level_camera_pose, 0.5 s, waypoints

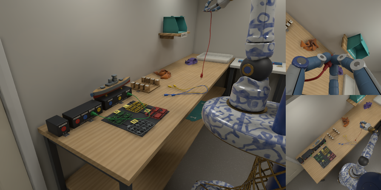R 404 -39 1261, -58 41 70, 54 -45 71, 4, tips 0 -13 146, 2 1 145, -12 8 146. Base. Camera 514, 0 41 91, 100 0 0
R601490565442541570554455571004t500500500i500500500m500500500 B500500500

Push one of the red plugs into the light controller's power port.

R568489550432542561543455578000t499507497i498498499m507492496
